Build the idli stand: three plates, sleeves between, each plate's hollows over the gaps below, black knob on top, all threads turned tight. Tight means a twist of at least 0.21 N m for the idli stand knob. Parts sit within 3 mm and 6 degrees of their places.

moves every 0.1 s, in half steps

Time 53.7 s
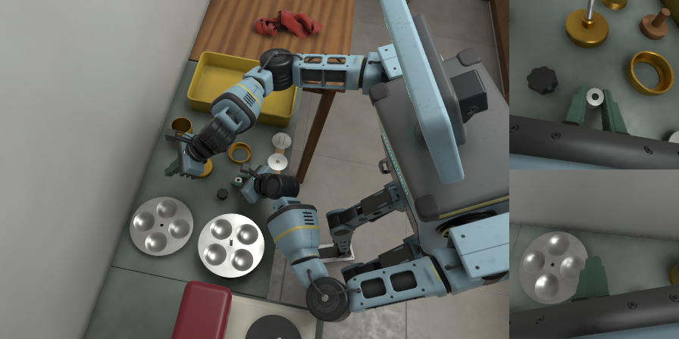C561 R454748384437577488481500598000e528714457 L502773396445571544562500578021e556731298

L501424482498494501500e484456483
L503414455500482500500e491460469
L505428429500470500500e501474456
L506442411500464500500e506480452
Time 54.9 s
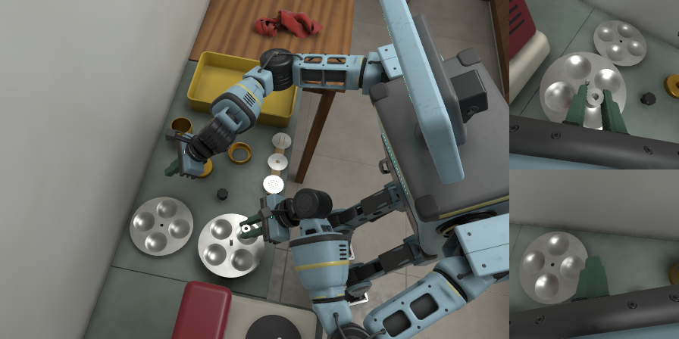C561 R454748384437577488481500598000e528714457 L506744342430571494491500600021e561718272

hold
hold
hold
hold
hold
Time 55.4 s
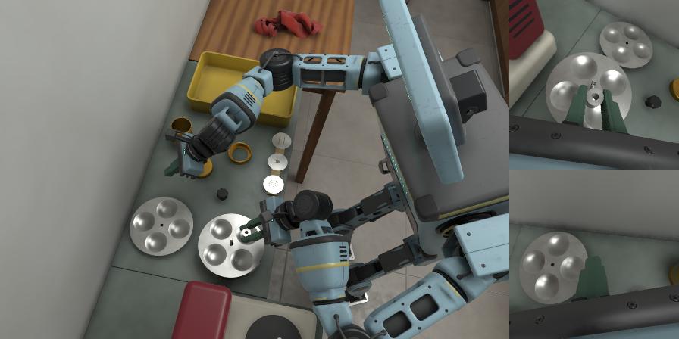C561 R454748384437577488481500598000e528714457 L506744341430571493490500599021e562719271

L475506497
L453510496
L455510495
L466506497
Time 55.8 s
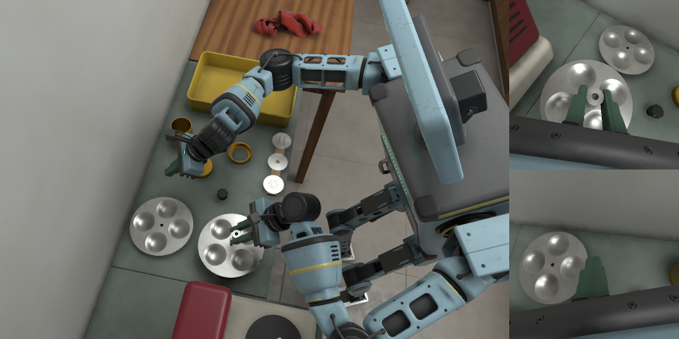C561 R454748384437577488481500598000e528714457 L499746341431572493490500599021e561719272

L482506499
L496508500500500500500
L502508499
L500508500
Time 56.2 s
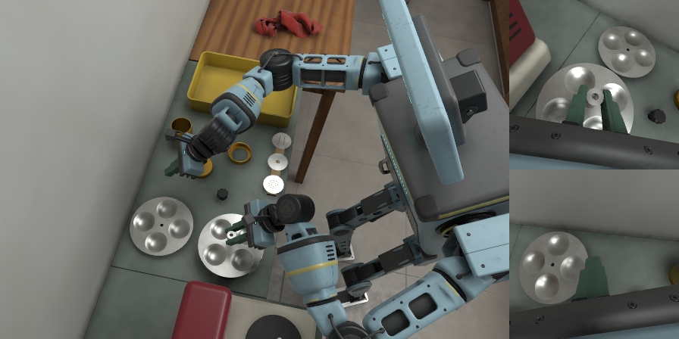C561 R454748384437577488481500598000e528714457 L497747341431572493490500600021e561720272

L500508500
L500508500
hold
L500502500
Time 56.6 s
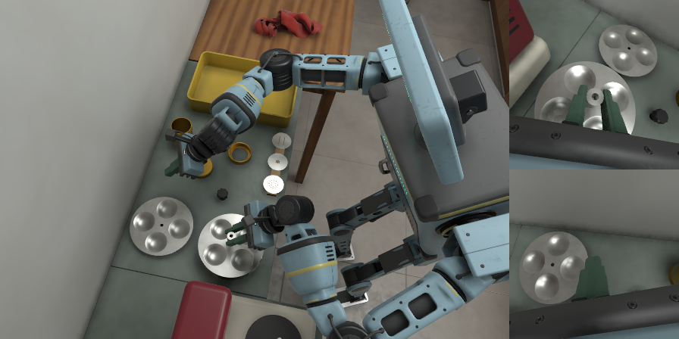C561 R454748384437577488481500598000e528714457 L497749341431572493490500600021e561720272

hold
hold
L500528500
L500552500
L499548498
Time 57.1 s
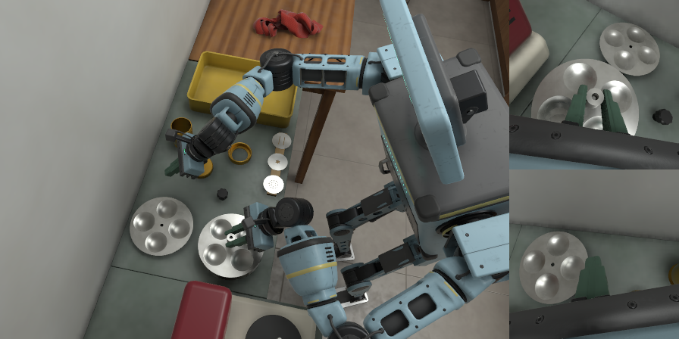C561 R455748384437577488481500598000e528714457 L497752341429570493490500599021e562722272

L502552499500500496516
L502554499
hold
L498496501
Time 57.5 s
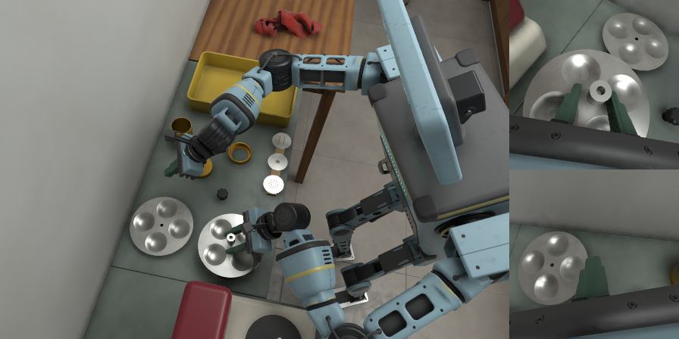C561 R454749384437577488481500598000e528714457 L496759340430571493490500599037e563726273

hold
hold
hold
hold
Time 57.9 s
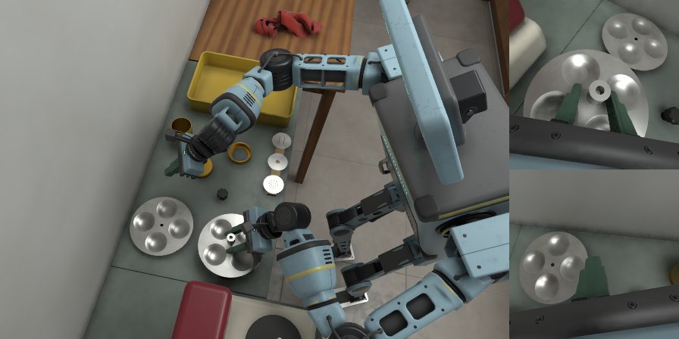C561 R454748384437577488481500598000e528714457 L497759341431572493490500599037e563726273

hold
L500486500
L500474500
L500468500
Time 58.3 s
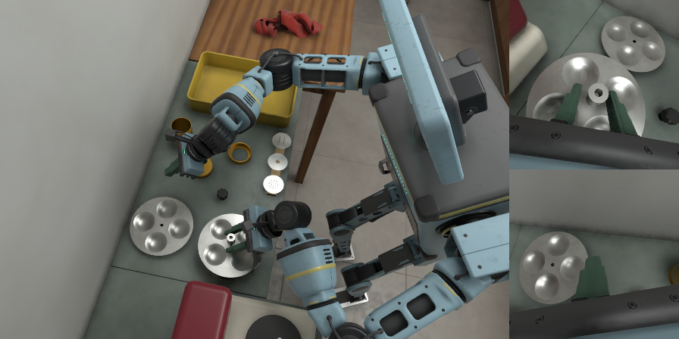C561 R454748384437577488481500598000e528714457 L497756341430571493490500599037e563724273

L500472500e495480498
L500482500
hold
hold
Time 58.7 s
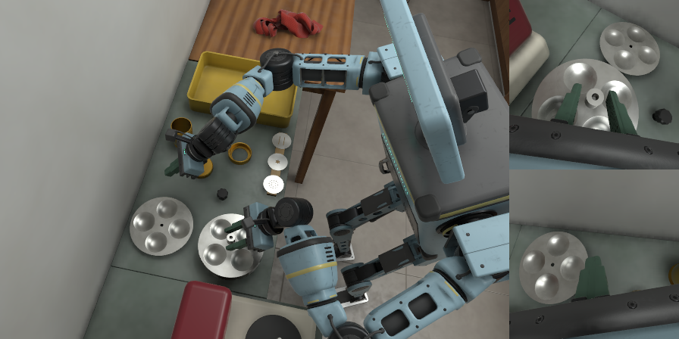C561 R455748384437577488481500598000e528714457 L497752341430572493490500599037e562722272

L500502500500502500473
hold
L500500500500500500500
hold
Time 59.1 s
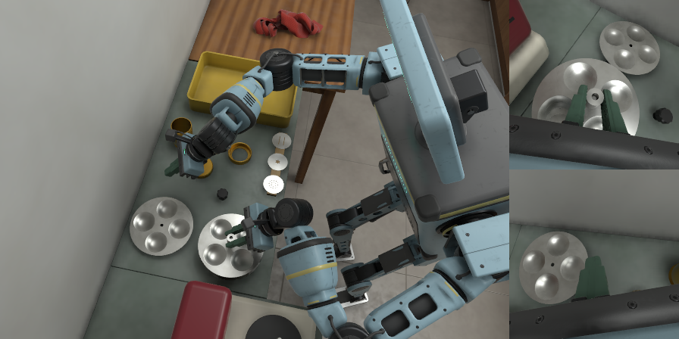C561 R454748384437577488481500598000e528714457 L497752340431572493490500600021e562722272

hold
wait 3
L503500501
L503502501
L500504500
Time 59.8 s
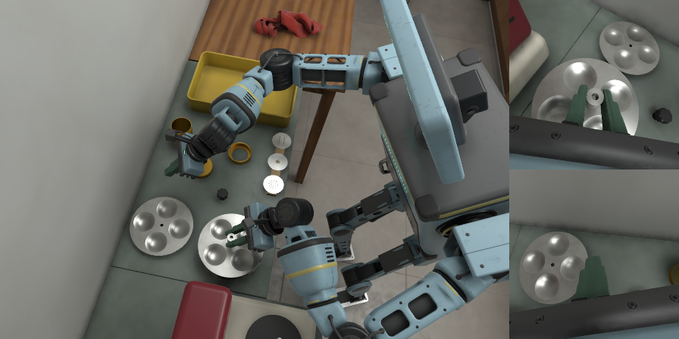C561 R455748384437577488481500598000e528714457 L497752341430571493490500600021e562722272

hold
L500508500
L500512500
L500500500
hold
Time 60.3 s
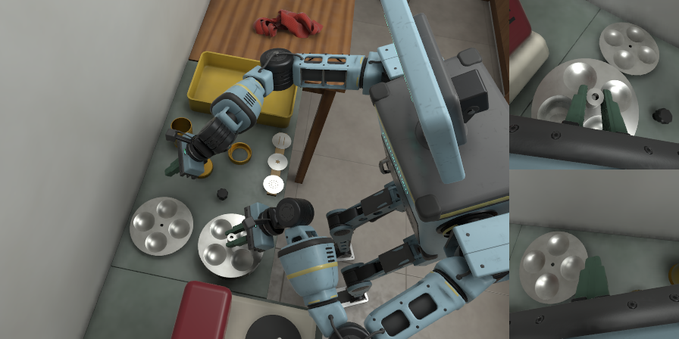C561 R455748384437577488481500598000e528714457 L497752341430571493490500600021e562722272

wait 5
L500502500
L500504500
L500506500
hold
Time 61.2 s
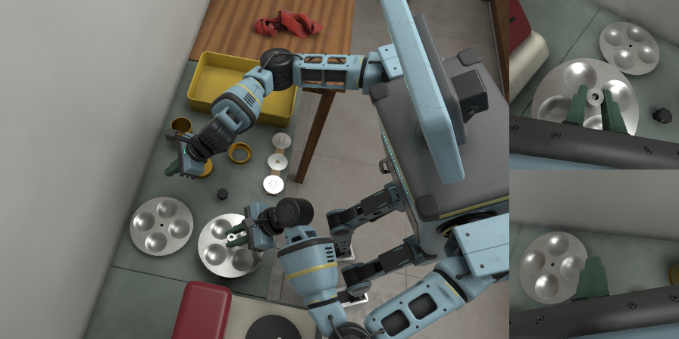C561 R455748384437577488481500598000e528714457 L497752341430571493490500600021e562722272

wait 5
L502506499
L501506497
L497506499
hold
hold
L498504501
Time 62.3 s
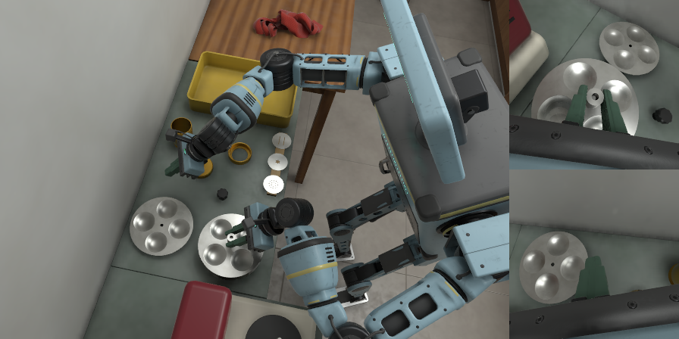C561 R455748384437577488481500598000e528714457 L497752341430571493490500600021e562722272

L496504502
L499506503
hold
L502504504
L503504503
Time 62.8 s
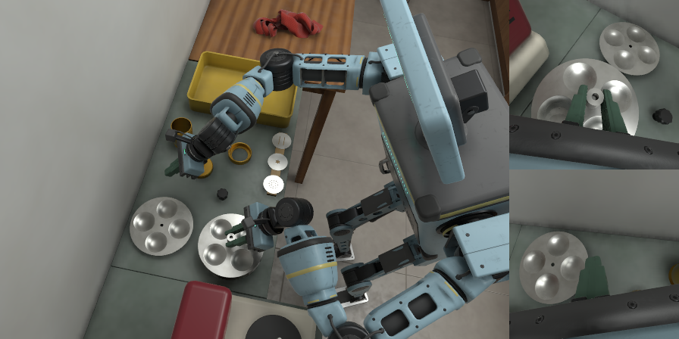C561 R455748384437577488481500598000e528714457 L497752341430571493490500600021e562722273

L505506502
hold
L507506501
L507504501
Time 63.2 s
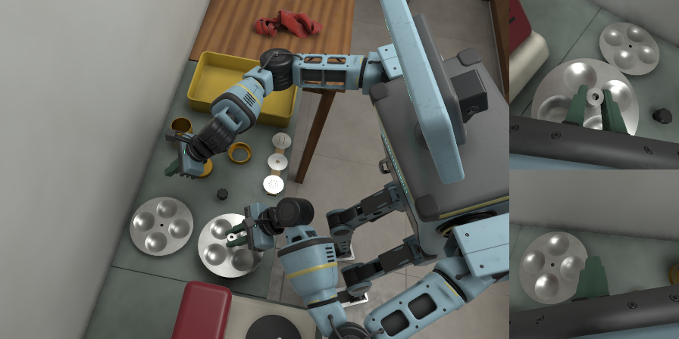C561 R454748384437577488481500598000e528714457 L497752341430571493490500600021e562722272

L506506498
L503506497
L500504496
hold
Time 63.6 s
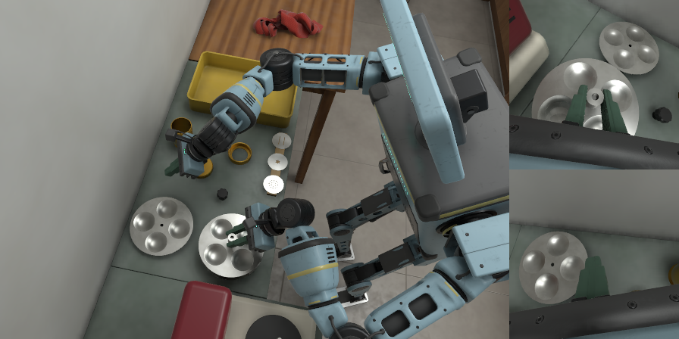C561 R455748384437577488481500598000e528714457 L497752341430571494491500600021e563722272

L498506494
L494506496
hold
L492506497
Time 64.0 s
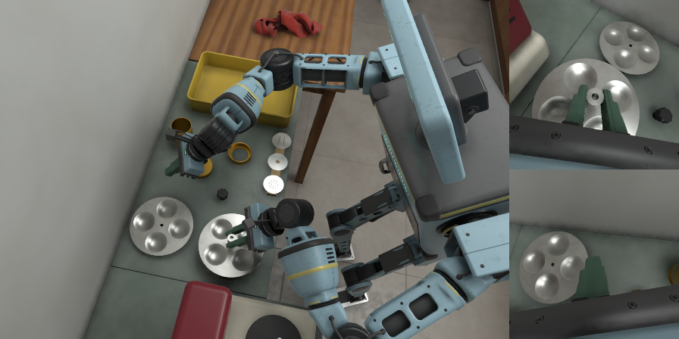C561 R455748384437577488481500598000e528714457 L497752340430571494491500600021e563722272

L491504499
hold
L494506500
L494506502
